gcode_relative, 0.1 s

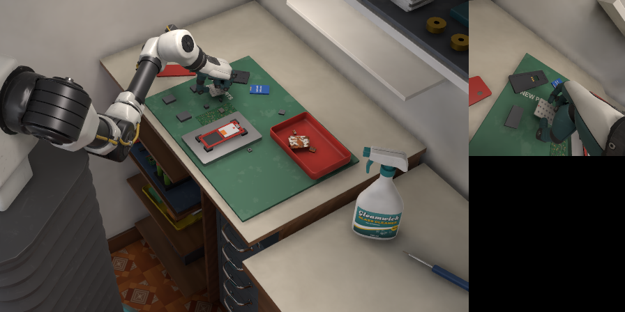R 591 -243 920, 0 0 -100, 69 -73 0, 21, tips 17 21 107, 17 70 108, 7 44 65, -10 41 58, -21 41 53. Base. Camera -716 -800 2172, 64 25 -73, 35 -94 -1

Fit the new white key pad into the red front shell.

G91 G1 X0.0 Y0.0 Z0.0 A0.0 B0.0 C0.0 S5.7
M100 (ring) -0.4 0.8 -1.0
